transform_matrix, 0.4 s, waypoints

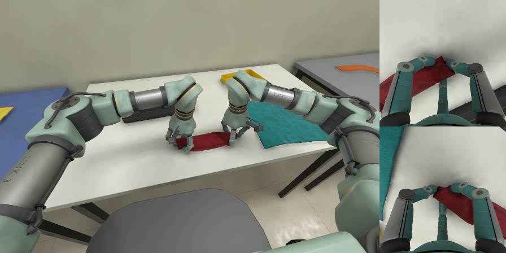R 470 -271 16, 0 -12 -99, 1 99 -12, 35, tips 0 -22 147, 24 13 146, -24 13 146. L 473 -50 16, 0 12 -99, 1 99 12, 30, tips 0 17 147, 24 -13 146, -23 -12 146. Base. Head -11 46. Camera 104 -17 498, 68 -13 -72, -19 -98 0
right matrix: -1.000 0.010 0.003 0.470 0.009 0.993 -0.120 -0.271 -0.004 -0.120 -0.993 0.016; gripper: 0.035; thumb: 0.000 -0.022 0.147; index: 0.024 0.013 0.146; middle: -0.024 0.013 0.146
left matrix: -1.000 0.013 0.002 0.473 0.013 0.992 0.123 -0.050 -0.001 0.123 -0.992 0.016; gripper: 0.030; thumb: 0.000 0.017 0.147; index: 0.024 -0.013 0.146; middle: -0.023 -0.012 0.146
base: 0.000 0.000 0.000
head: -0.190 0.804

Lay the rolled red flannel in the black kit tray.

right matrix: -1.000 0.009 0.000 0.470 0.009 0.992 -0.123 -0.267 -0.001 -0.123 -0.992 0.014; gripper: 0.022; thumb: 0.000 -0.014 0.146; index: 0.019 0.011 0.146; middle: -0.018 0.010 0.147
left matrix: -1.000 0.012 0.000 0.472 0.012 0.992 0.126 -0.053 0.001 0.126 -0.992 0.013; gripper: 0.018; thumb: 0.000 0.009 0.147; index: 0.019 -0.011 0.146; middle: -0.016 -0.009 0.147
